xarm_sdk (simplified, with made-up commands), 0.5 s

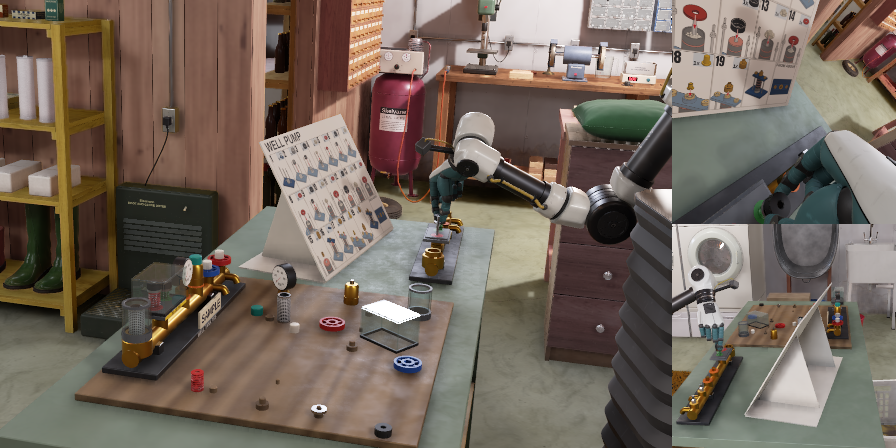R 446 -395 991, 0 1 -100, 24 -97 0, 6, tips 15 32 124, 16 61 126, 7 45 63, -10 42 56, -22 42 51. Base. Camera 731 1382 1482, -3 -96 -28, -100 2 4
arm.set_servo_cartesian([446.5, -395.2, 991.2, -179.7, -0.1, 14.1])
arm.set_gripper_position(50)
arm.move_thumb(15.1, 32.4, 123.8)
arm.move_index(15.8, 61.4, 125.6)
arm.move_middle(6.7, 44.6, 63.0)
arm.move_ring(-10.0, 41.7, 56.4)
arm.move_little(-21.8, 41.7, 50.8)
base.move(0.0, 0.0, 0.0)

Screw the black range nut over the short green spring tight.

arm.set_servo_cartesian([447.1, -395.2, 991.6, -179.9, 0.0, 2.7])
arm.set_gripper_position(0)
arm.move_thumb(20.7, 67.3, 106.8)
arm.move_index(22.8, 24.3, 104.5)
arm.move_middle(6.7, 44.8, 63.0)
arm.move_ring(-10.0, 43.7, 55.5)
arm.move_little(-21.1, 40.9, 51.2)
base.move(0.0, 0.1, 0.0)
